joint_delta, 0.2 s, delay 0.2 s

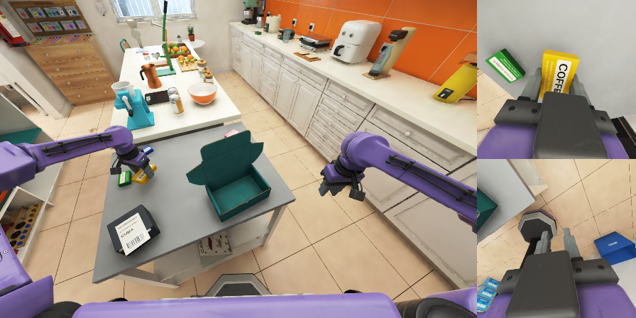R joints 85 82 99 127 -51 -114 82, 399 -319 1009, 1 -1 -100, 0 -100 1, 29. L joints 120 49 32 81 -42 -73 18, 556 403 925, 0 0 -100, -29 -96 0, 54. Torso joints 783. Base. Head -2 49. Camera 128 -2 1496, 66 -2 -75, -3 -100 0

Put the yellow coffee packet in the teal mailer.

R500501500501499501499500 L536507493522507475518496 B500500500
